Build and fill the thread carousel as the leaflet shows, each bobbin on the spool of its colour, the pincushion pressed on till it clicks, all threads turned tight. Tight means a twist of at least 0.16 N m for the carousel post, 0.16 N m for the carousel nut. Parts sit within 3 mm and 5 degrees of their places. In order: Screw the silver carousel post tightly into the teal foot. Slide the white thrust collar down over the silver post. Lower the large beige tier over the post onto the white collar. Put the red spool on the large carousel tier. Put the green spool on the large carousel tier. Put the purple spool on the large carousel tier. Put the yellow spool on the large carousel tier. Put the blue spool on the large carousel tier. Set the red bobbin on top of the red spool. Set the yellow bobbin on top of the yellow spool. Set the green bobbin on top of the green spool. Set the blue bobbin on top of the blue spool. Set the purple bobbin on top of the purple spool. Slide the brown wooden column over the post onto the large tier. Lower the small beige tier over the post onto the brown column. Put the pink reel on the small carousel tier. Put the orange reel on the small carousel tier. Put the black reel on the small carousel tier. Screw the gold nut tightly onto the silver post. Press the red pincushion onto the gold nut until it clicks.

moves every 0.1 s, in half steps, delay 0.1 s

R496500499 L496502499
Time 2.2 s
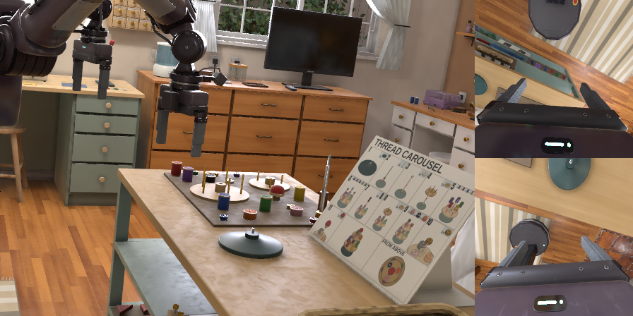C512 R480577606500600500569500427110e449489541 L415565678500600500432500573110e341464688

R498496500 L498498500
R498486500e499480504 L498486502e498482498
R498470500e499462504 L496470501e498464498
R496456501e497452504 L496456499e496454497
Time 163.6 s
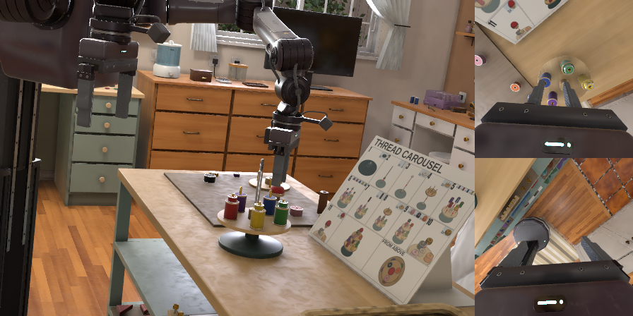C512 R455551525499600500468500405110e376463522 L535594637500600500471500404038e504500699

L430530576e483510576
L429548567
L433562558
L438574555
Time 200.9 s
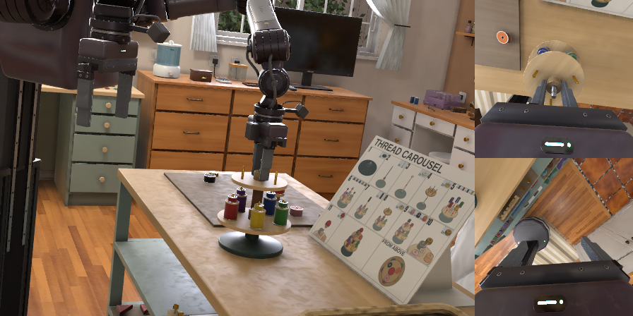C512 R454551525499600500468500405110e375464522 L526591626500600500543500410028e503490688

hold
hold
hold
hold
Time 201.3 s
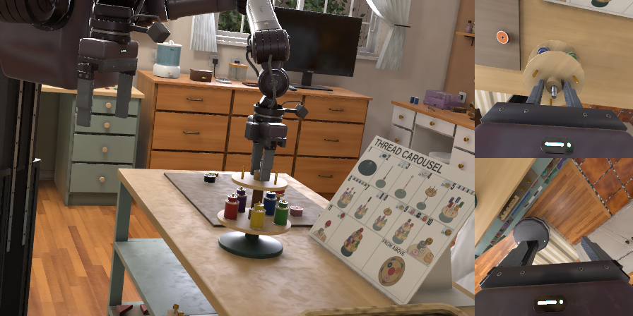C512 R454551525499600500468500405110e375464522 L526591626500600500543500410039e503490688

L496494499500500500513
L496482499
L498464502
L498448510e491474513
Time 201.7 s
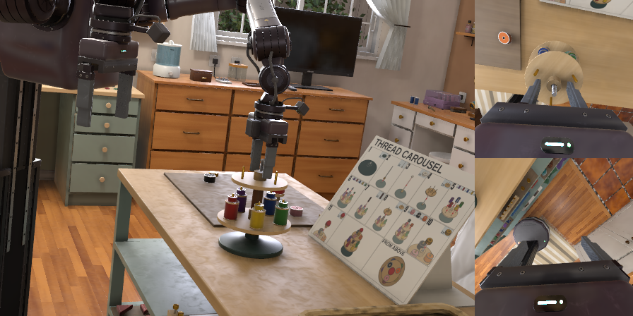C512 R454551525499600500468500405110e375464522 L526587626500600500543500410052e502488690

L505446526
L516458544
L523486560502502500500
L528520573
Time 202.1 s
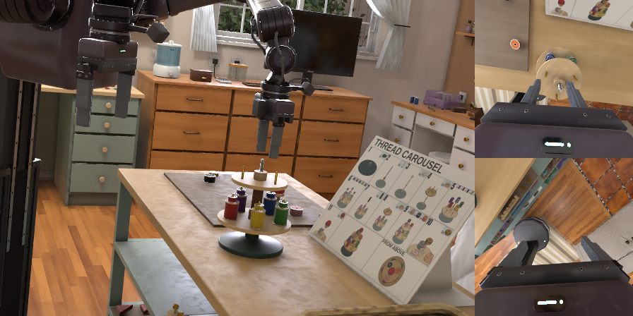C512 R454551525500600500468500405110e375464522 L530578635500600500543500410052e500482698

L533544580
L532556582
L531560580500502500500e502548541
L531562580e503554535
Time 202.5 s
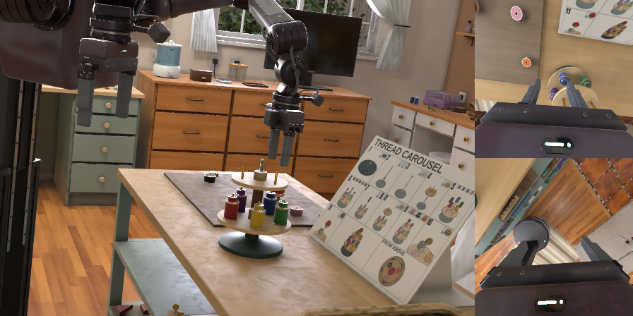C512 R455551525499600500468500405110e375464522 L539589653500600500542500409052e499489709

L530562582e501558535
L530562582e501556527
L530564582500502500500e503560515
L531562580
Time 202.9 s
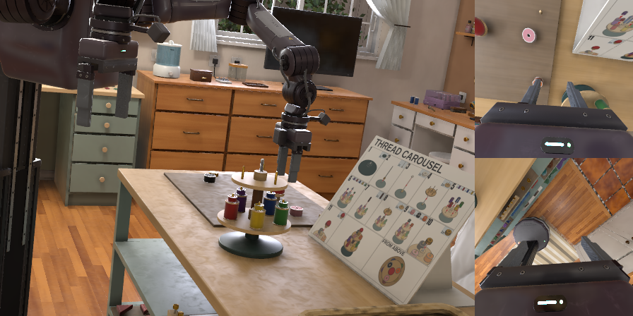C512 R454551525499600500468500405110e375464522 L547603671499600500541500409052e498499718

L529560579
L529558577e507550493
L523552570e509548486
L515542558502500500500e515540475
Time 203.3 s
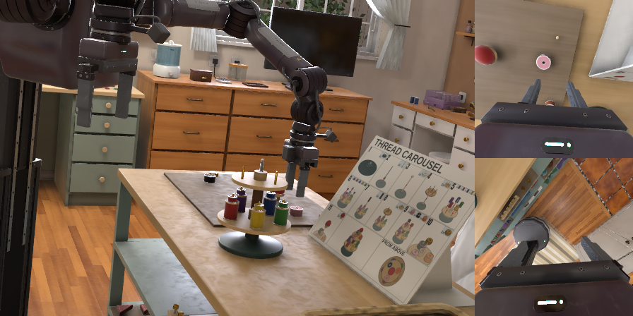C512 R455551525499600500468500405110e375464522 L554616688499600500540500409052e496507722

L510528539
L503518523
L498508510
L493502503500500500500
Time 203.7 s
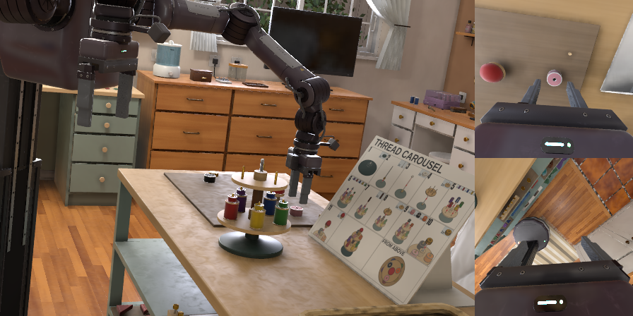C512 R455551525499600500468500405110e375464522 L557620694499600500540501408052e496510722

hold
L492500500
hold
L492506500
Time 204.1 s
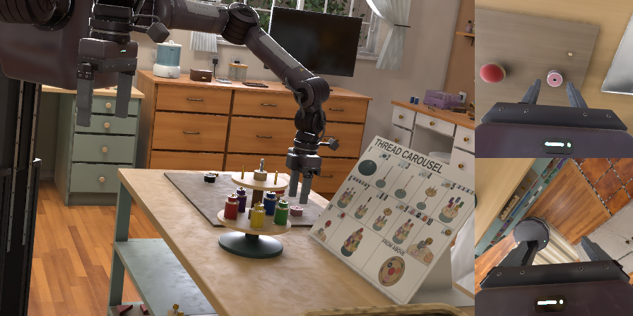C512 R454551525499600500468500405110e375464522 L557620694499600500540500408052e496510722

L494512501
L494520501
L492526498
L490530498
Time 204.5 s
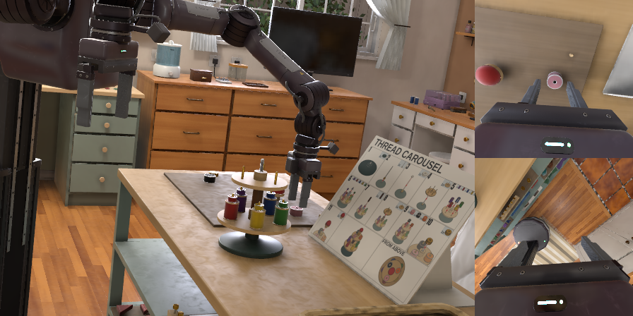C512 R455551525499600500468500405110e375464522 L557624694499600500540500408052e497512721

L492530500
L492524500500500500460
L492514500500500500460
L492504500502500500460
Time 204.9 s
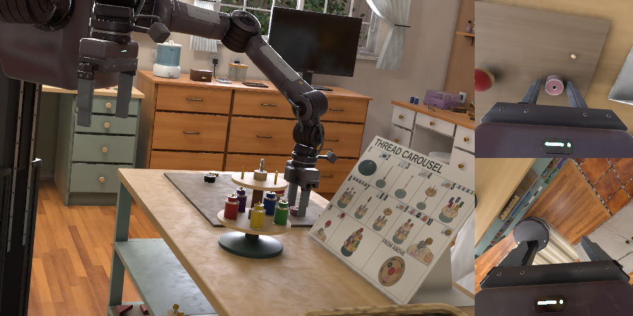C512 R455551525499600500468500405110e375464522 L557630694499600500540500408048e498515719

L492500500502500500460
L491500502500500500466
hold
hold
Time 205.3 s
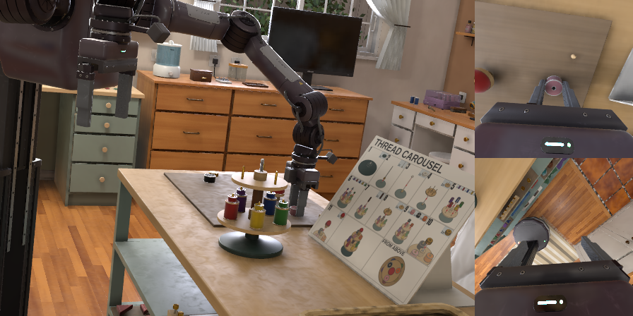C512 R454551525499600500468500405110e375464522 L557630694499600500540500408033e498515719

hold
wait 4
L494500501
hold
hold
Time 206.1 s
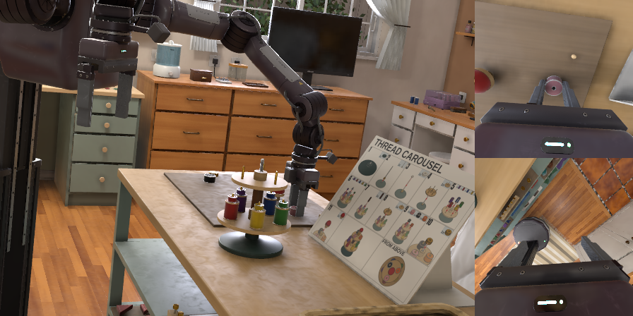C512 R454551525499600500468500405110e375464522 L557630694499600500540500408033e498515719

hold
L490488498
L487474493
L482456480
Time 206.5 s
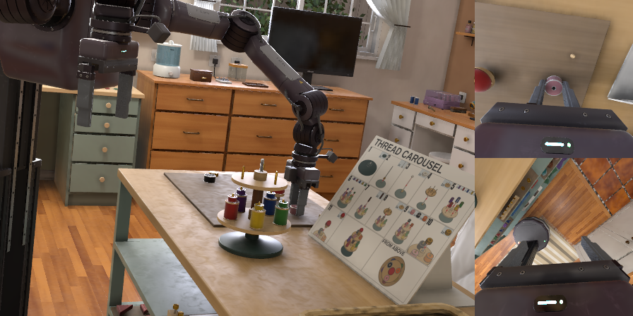C512 R455551525499600500468500405110e375464522 L557627693499600500540500408033e497513720

L473442462
L464432446
L457430432
L454432425
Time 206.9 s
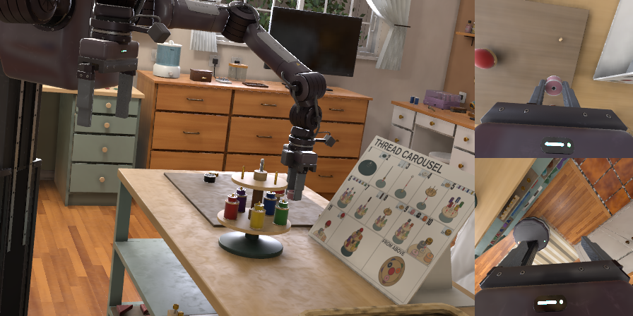C512 R454551525499600500468500405110e375464522 L551613682500600500540500408033e496507723

L452434423e517476467
L452432423
L454432423
L454434423
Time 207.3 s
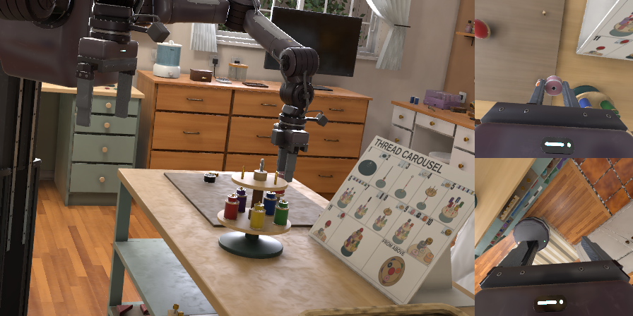C512 R454551525499600500468500405110e376463522 L541597666500600500540500408033e497500720

L453432421500500500500e516464452
L451432421e513452447
L451434421e509448447
L450442416e508450438
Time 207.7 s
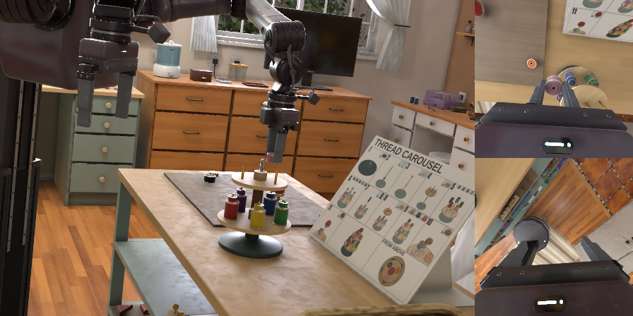C512 R454551525499600500468500405110e375464522 L532583649500600500540500408033e499490711

L450454414e508456432
L448476412
L450496412
L456514426
